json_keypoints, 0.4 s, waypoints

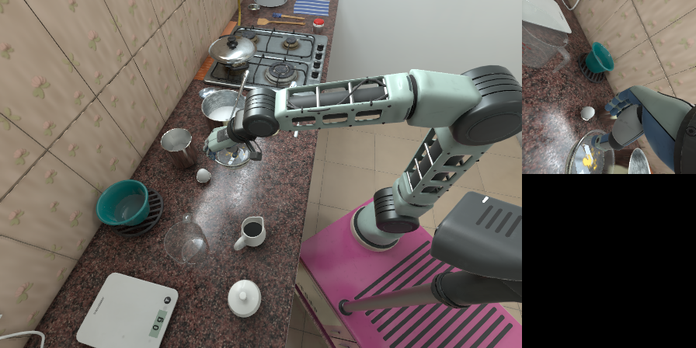R 624 387 199, 22 -9 -97, 46 89 2, 46, tips 13 10 105, 18 69 105, 4 68 106, -11 69 102, -23 70 92. Camera 219 500 742, 46 -27 -85, -52 -86 -1
{"arm": {"points": [598.0, 397.6, 315.8, 608.7, 357.3, 198.6, 639.1, 415.8, 199.8], "thumb": [13.1, 10.0, 104.7], "index": [17.7, 68.8, 105.5], "middle": [3.7, 68.3, 105.5], "ring": [-10.8, 68.7, 102.2], "little": [-23.3, 70.2, 91.5]}}

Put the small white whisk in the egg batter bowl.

{"arm": {"points": [622.1, 291.8, 314.5, 626.1, 257.7, 194.9, 660.7, 313.5, 198.2], "thumb": [13.9, 10.0, 104.5], "index": [17.7, 69.4, 105.7], "middle": [3.1, 67.6, 105.0], "ring": [-10.8, 68.6, 102.0], "little": [-23.2, 70.3, 91.5]}}
